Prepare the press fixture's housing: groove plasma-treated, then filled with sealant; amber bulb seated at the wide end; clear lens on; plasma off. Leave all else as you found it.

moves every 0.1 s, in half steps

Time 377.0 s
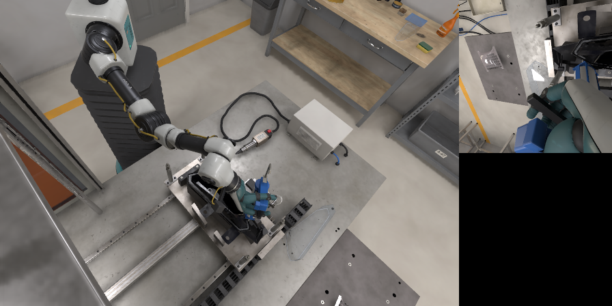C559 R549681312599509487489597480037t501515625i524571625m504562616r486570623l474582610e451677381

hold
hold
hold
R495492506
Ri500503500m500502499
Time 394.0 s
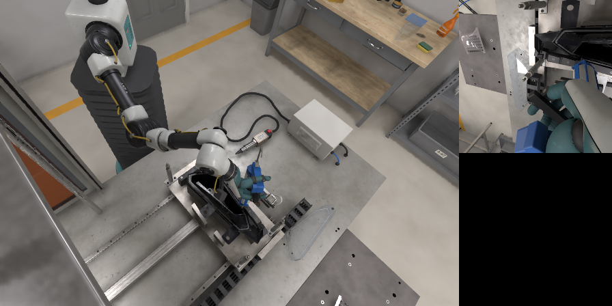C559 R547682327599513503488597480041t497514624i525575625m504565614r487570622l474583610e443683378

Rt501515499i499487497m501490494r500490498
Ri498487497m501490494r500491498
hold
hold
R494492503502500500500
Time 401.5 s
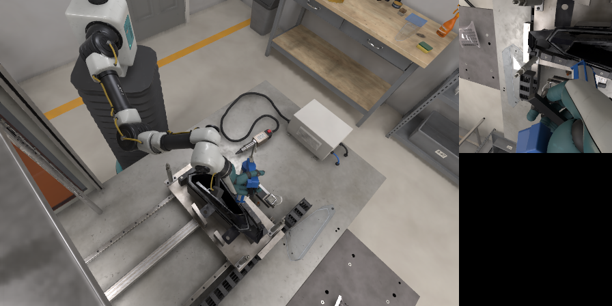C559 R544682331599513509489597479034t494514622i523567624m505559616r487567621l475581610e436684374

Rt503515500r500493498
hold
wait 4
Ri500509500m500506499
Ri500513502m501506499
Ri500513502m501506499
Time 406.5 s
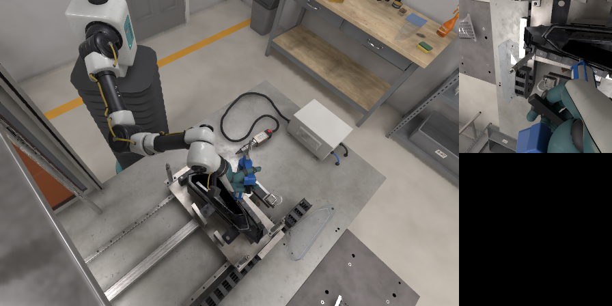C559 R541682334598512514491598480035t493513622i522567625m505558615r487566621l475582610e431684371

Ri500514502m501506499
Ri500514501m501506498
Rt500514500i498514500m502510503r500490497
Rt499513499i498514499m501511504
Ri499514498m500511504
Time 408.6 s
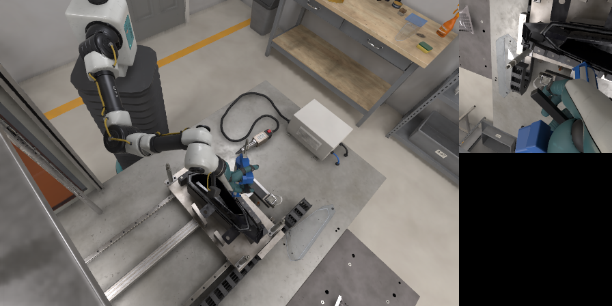C559 R540682336597511520493598479064t493514622i523602624m505584620r486569621l474584610e428682369

Ri501489502m499488497
Ri502486501m500488496
Ri502486500m501488496
Ri501486500m500491498
Ri500486499m500491498
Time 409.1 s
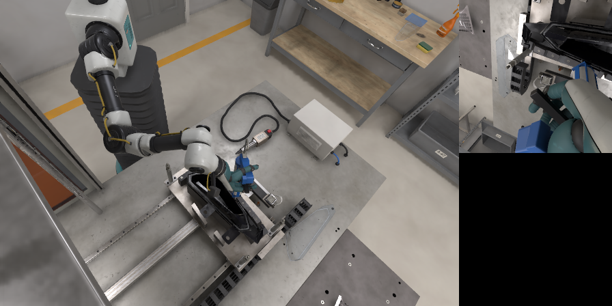C559 R540682336597511520493598479044t493514622i524580626m504566617r486569621l474584610e428682369

Ri499487498m500491497
Ri499487498m501491497
Rt501514500i499487497m501490496r501490497
hold
hold
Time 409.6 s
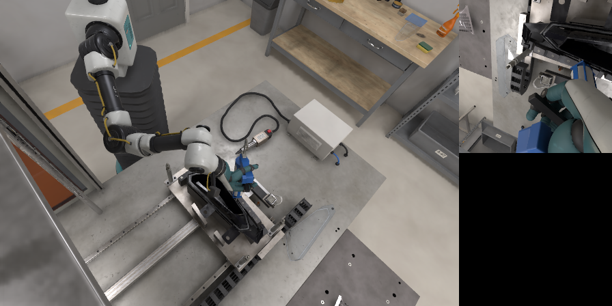C559 R540682336597511520493598479035t491513622i524567624m505559615r487566621l475582610e428682369

hold
Ri497494501m500493501
Ri497492499m500491496
Ri498491498
hold
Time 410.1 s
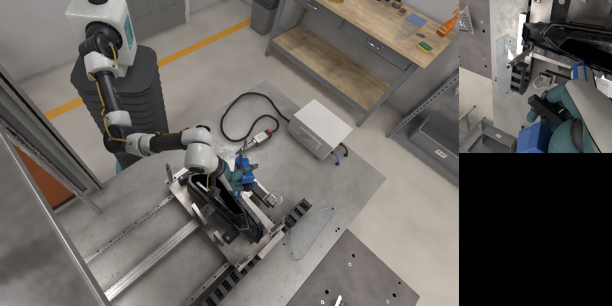C559 R540682336597511520493598479034t491512622i522566625m505557616r487566620l475582610e428682369

Ri499493498m500493496
Ri499494499m500494497r500493498
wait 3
Ri500508500m500508503
Ri500510501m500507500
Ri500514501m501506498
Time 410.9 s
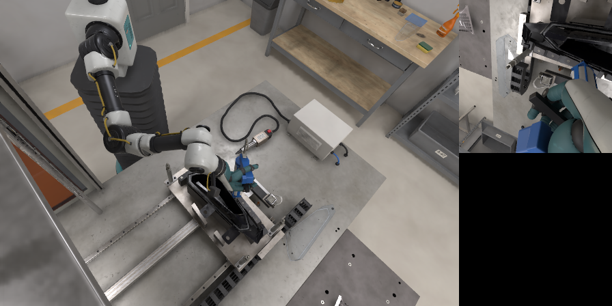C559 R540682336597511520493598479040t492513622i523573625m504563617r487567621l474583610e428682369

Rt500514500i500514501m501506498r501490497
Ri499514500m501509502
Rt498513499i499514499m501511504
Ri501514498m500512504
Ri502513498m499510502
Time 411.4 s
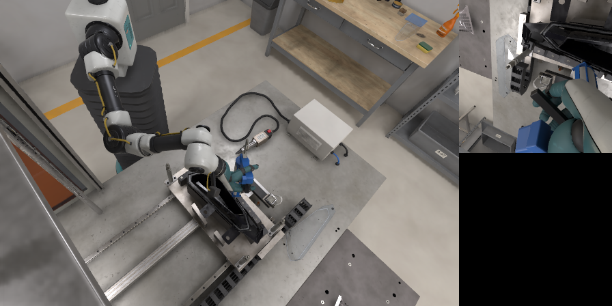C559 R540682336597511520493598479056t492513622i522593625m506575618r487569621l474584610e428682369

Ri502509498m499509500r501488497
hold
hold
R501492510502502504500
R507492517501502510500
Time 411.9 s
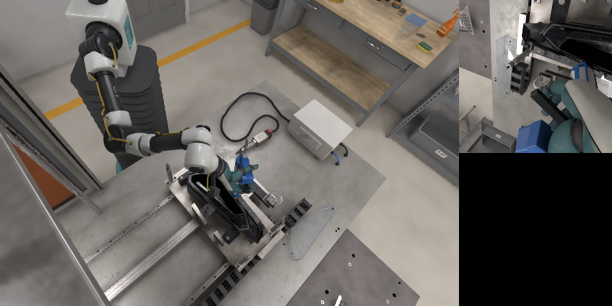C559 R540682336597512519492597479066t492514622i524604623m505586619r487569621l474584610e428682369

R510494523501502512500
R510494523501502512500
R505494516501502508500
hold
hold
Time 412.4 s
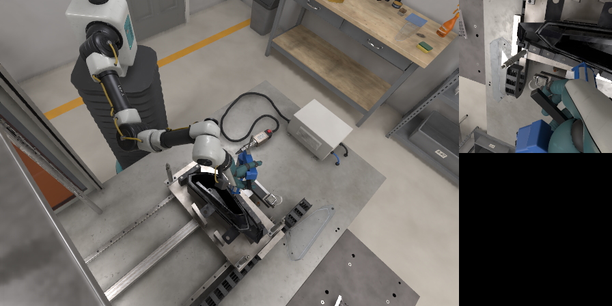C559 R543683339597519518485596478066t491514622i524604623m505586619r487569621l475584610e436685374

R494492501502500502500
hold
hold
hold
hold
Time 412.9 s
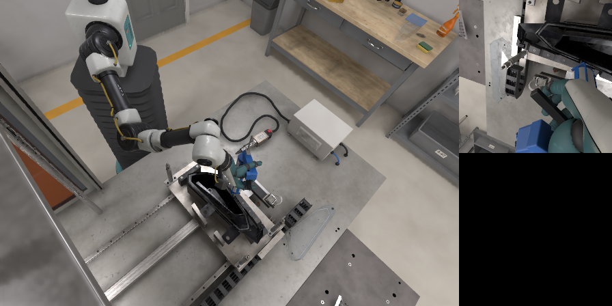C559 R542682339596519518485596478066t491514622i524604623m505586619r487569621l475584610e436685374

Ri497490502m499494503
Ri497486503m498494503
Ri499486502m499491500
Ri502486501m500488496
Ri503486500m501488496
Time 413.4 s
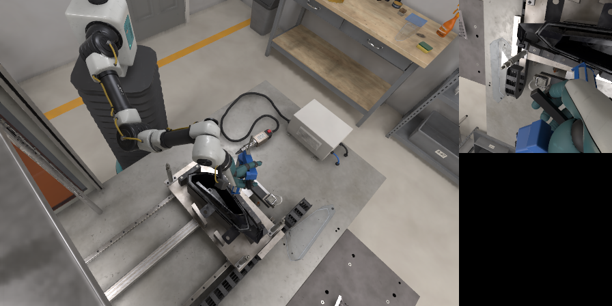C559 R542682339597519518485596478052t491514622i522587626m504575620r487569621l475584610e436685374

Ri502486500m501489496
Ri500486499m501489495
Ri500487498m500489495
Rt501513500i500487498m500490494
Ri499487497m500490494r500490497
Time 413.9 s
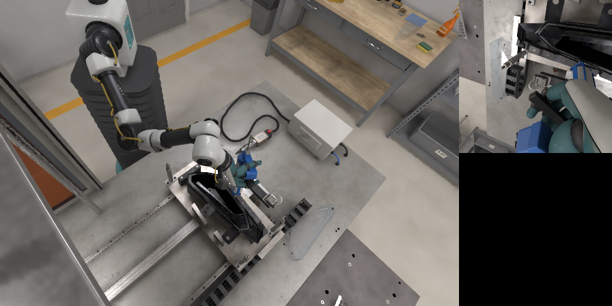C559 R542682339597519518485596478038t490513622i525570625m504561614r487567621l475583610e436685374

Rt502514500i498487496m500490493
hold
hold
hold
Ri500506499m500508503
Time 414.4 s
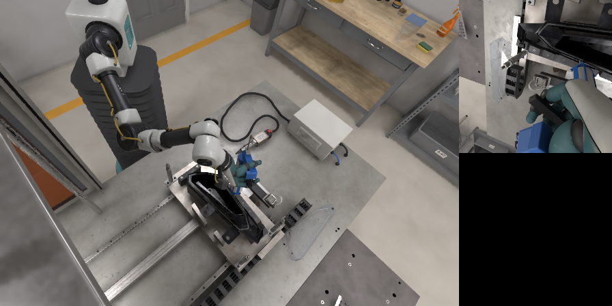C559 R542682339597519518485596478033t489512621i524563622m504557611r487564620l475581611e436685374

Ri500510501m500507501
Ri500513502m501507500
Rt500514500i499513502m501511504
Rt499513500i497514501m502511505r501490497
Ri498514500m500511504r501489497
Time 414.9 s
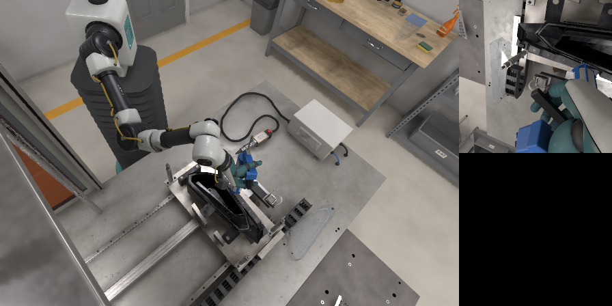C559 R542682339597519518485596478052t491513622i522585624m505574617r487568621l474583610e436685374

Rt499513499i501513499m499512503l505491501
Ri503513498m498511502
Rt499513499i503512498
hold
hold
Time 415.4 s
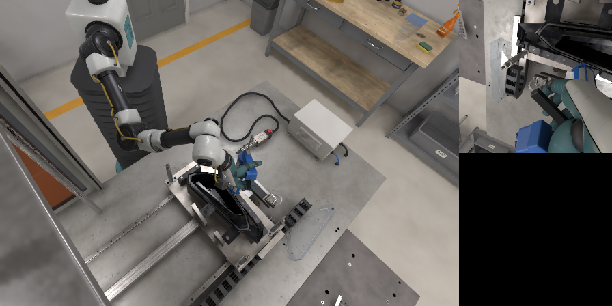C559 R542682339597519518485596478066t491514622i525603622m503586619r487568621l474584610e436685374

R495496516501500506500
R496496524499500510500
R496496524
hold
R496494504502500502500
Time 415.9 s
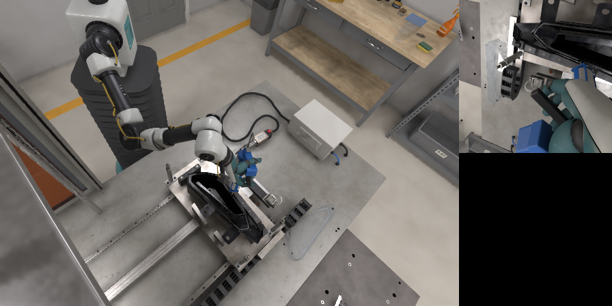C559 R543683342596523518481595476066t490514622i525603622m503586619r487568621l474584610e438686375

hold
hold
Ri497489502m500494503
Ri497487502
Ri501494502m501488497
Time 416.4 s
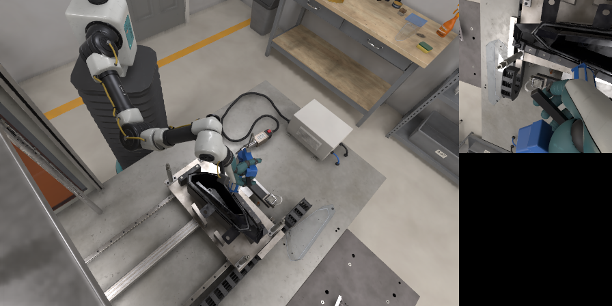C559 R543683342596523518481595476058t490514622i522593624m503581622r487568621l474584610e438686376

Ri502486501m501488497
Ri502486500m501488496
R494494503i501486500m500489495
Ri499487499m500489495
Ri499487498m500490494
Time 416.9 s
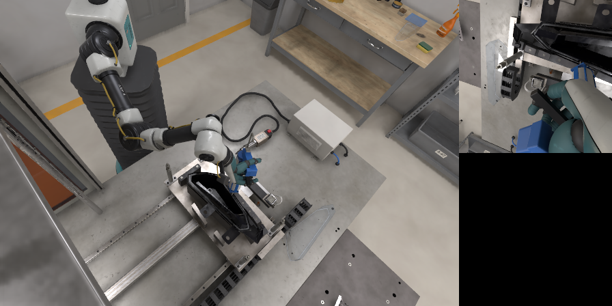C559 R542683342596523518481595476041t490513621i524574624m504563614r487568621l475584610e438686375

Ri498487498m501490494
Rt501513500i499487497m501490494
Ri498488496m501490493r500491498l504492501
hold
hold
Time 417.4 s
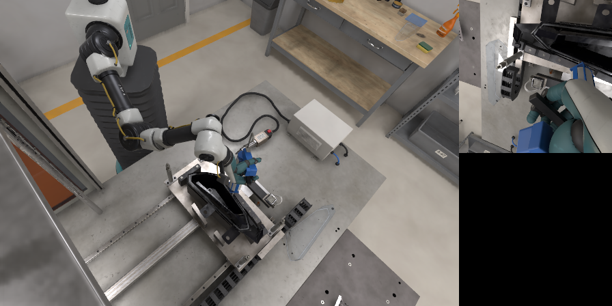C559 R542683342596523518481595476033t489512621i523563621m506557610r487565620l475582611e438686375

hold
Ri498490497m499492496
Ri498488495m499491493
Ri499490495
Ri499492497
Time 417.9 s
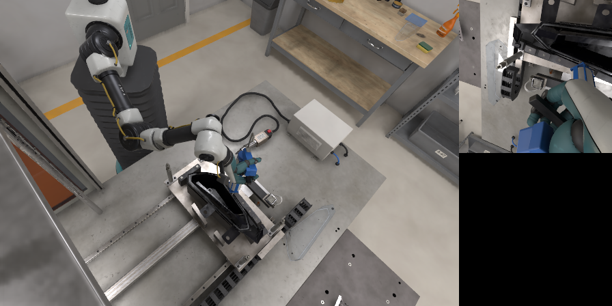C559 R542683342596523518481595476029t489512621i522557618m507555607r487564620l475581611e438686375

Ri500495498
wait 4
Ri500506499m502509506
Ri499506499m502508504
Ri499512503m503509504
Rt500513500i500512503m503509503r500491497
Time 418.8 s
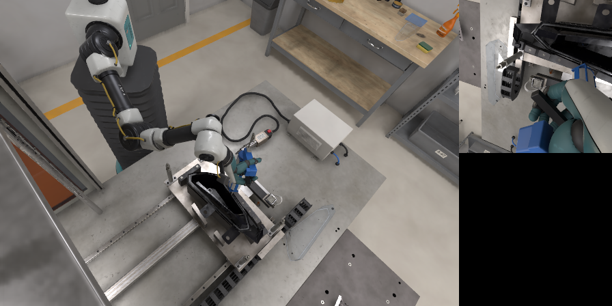C559 R542683342596523518481595476038t490512621i523567619m509563612r487566621l475583611e438686375

Ri498513503m500511505
Rt499513499i498513501m499511504
Ri499513501m499512504r501489497
Ri501513500m501511503l506491501
Rt498512499i501513499m501508502
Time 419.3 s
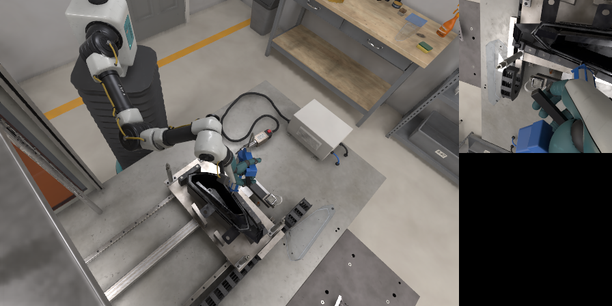C559 R542683342596523518481595476055t490513621i522587622m508579618r486567621l474583611e438686375

Ri501513499
hold
hold
R491494505504500504500
R487496507506498505500
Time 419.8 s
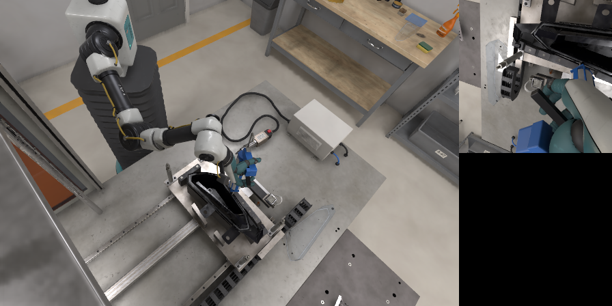C559 R542683342596523518481595476065t489513621i524601622m509585620r486567621l474584610e438686375

R487496507506498505500
hold
hold
hold
hold
hold
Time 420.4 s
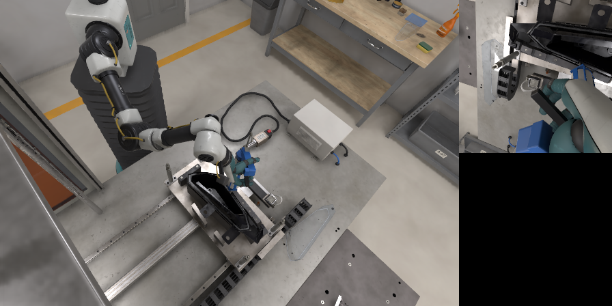C559 R541684342595524519480595478065t489513621i524601621m509585620r486567621l474584610e437685375

Ri498492502m495494503
Ri499492503
Ri502494503m496488497
Ri502486501m499488497
Ri502486501m500488496
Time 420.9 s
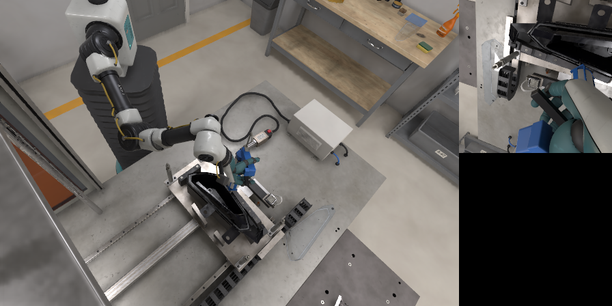C559 R541684342595524519480595478051t489513621i524587625m504571619r486567621l474584610e437685375

Ri501486500m501489495
Ri500487499m501489495
Ri499487498m500490494
Ri498487498m500490494
Ri498487497m500490494
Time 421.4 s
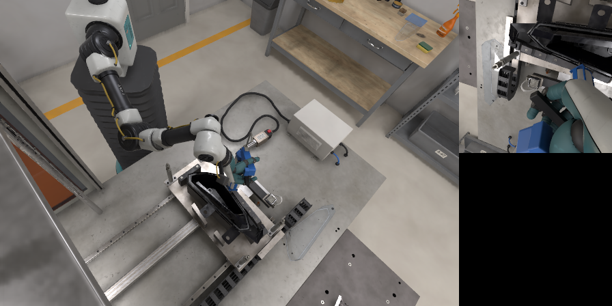C559 R541684342595524519480595478038t488512621i524569624m504560613r487565621l475583611e437685375

Rt501514500i498488496m500490493r500492498
hold
Ri498488495m501491493
Ri499488495
Ri499491498m501492496
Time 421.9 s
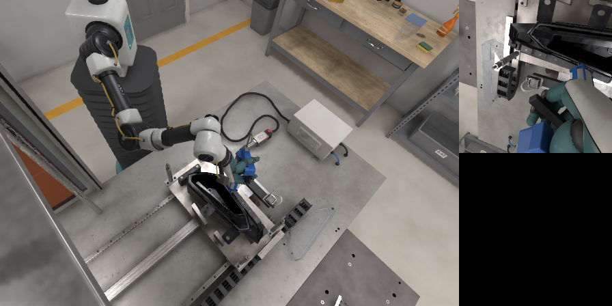C559 R541684342595524519480595478030t487511620i523558619m506554609r487563620l475581611e437685375

Ri498489494m500491492
Ri498489494m499492493
Rr500495499
Ri499492497r500497499
Ri499493497
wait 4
